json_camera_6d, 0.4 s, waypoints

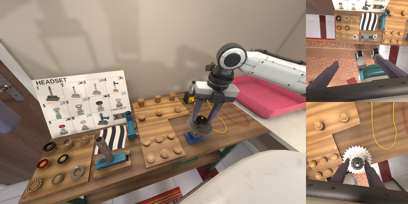R 215 71 454, 0 77 64, 98 11 -14, 53. L -244 42 102, 0 77 64, 89 -30 35, 128. Base. Camera 482, 0 -77 -64
{"right": {"position": [0.215, 0.071, 0.454], "rotation": [0.176, -0.630, 0.757, 0.984, 0.113, -0.135], "gripper": 0.053}, "left": {"position": [-0.244, 0.042, 0.102], "rotation": [-0.461, -0.567, 0.683, 0.887, -0.296, 0.354], "gripper": 0.128}, "base": [0.000, 0.000, 0.000]}

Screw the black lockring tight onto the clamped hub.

{"right": {"position": [0.216, 0.071, 0.454], "rotation": [-0.651, -0.486, 0.583, 0.759, -0.418, 0.498], "gripper": 0.053}, "left": {"position": [-0.244, 0.042, 0.102], "rotation": [-0.461, -0.567, 0.683, 0.887, -0.296, 0.354], "gripper": 0.128}, "base": [0.000, 0.000, 0.000]}
